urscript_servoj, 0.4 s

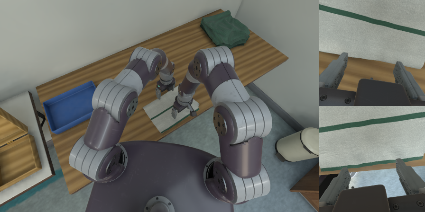R joints -21 44 33 89 -1 14 -24, 409 -58 81, 0 0 -100, 71 -70 0, 92. L joints -17 58 27 59 0 35 -118, 521 45 81, 0 0 -100, -71 71 0, 92. Torso joints 821. Base. Head 8 62. Camera 8 9 878, 46 7 -88, 14 -99 0
servoj([-0.3635, 0.7685, 0.5788, 1.5531, -0.0108, 0.2426, -0.4157]) # right
rq_move(6) # right
servoj([-0.3022, 1.0150, 0.4766, 1.0321, 0.0012, 0.6163, -2.0545]) # left
rq_move(4) # left
set_torso([0.821])
set_base([0.000, 0.000, 0.0000])
set_head([0.1407, 1.0822])

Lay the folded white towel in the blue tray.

servoj([-0.3625, 0.7810, 0.5792, 1.5438, -0.0024, 0.2418, -0.4135]) # right
servoj([-0.3026, 1.0250, 0.4757, 1.0243, 0.0009, 0.6108, -2.0642]) # left
set_base([0.000, 0.000, -0.0002])
